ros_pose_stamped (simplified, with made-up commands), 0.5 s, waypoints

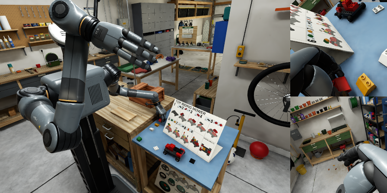R 537 14 1608, 33 75 -57, 91 -41 -1, 96, tips 17 -13 122, 29 106 123, 6 107 125, -18 107 121. L 170 578 872, -1 1 -100, -98 18 1, 26, tips 17 -24 123, 25 -67 125, 6 -67 125, -13 -40 60. Base. Camera 832 -306 1687, -61 65 -46, 75 66 -7
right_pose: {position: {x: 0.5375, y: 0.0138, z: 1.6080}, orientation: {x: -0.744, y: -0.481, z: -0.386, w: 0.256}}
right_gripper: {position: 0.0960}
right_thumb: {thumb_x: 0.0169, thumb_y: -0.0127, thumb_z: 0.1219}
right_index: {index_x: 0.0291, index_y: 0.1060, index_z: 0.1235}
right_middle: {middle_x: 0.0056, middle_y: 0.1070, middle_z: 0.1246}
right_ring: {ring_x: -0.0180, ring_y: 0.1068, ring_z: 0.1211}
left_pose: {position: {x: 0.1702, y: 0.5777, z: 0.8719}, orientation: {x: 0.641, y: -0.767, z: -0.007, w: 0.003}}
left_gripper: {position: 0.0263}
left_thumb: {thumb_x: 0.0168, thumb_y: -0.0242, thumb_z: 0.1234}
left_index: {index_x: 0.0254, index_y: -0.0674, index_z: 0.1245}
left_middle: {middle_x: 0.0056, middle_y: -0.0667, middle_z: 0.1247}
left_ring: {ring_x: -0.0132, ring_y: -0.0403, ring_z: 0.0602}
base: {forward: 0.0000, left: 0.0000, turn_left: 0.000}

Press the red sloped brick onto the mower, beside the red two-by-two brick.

right_pose: {position: {x: 0.5370, y: 0.0126, z: 1.6081}, orientation: {x: -0.744, y: -0.481, z: -0.387, w: 0.256}}
right_thumb: {thumb_x: 0.0168, thumb_y: -0.0127, thumb_z: 0.1219}
right_index: {index_x: 0.0291, index_y: 0.1059, index_z: 0.1235}
left_pose: {position: {x: 0.2211, y: 0.4902, z: 0.9274}, orientation: {x: 0.434, y: -0.900, z: -0.029, w: 0.000}}
left_gripper: {position: 0.0114}
left_thumb: {thumb_x: 0.0180, thumb_y: -0.0418, thumb_z: 0.1186}
left_index: {index_x: 0.0244, index_y: -0.0595, index_z: 0.1221}
left_middle: {middle_x: 0.0056, middle_y: -0.0562, middle_z: 0.1208}
left_ring: {ring_x: -0.0132, ring_y: -0.0413, ring_z: 0.0576}
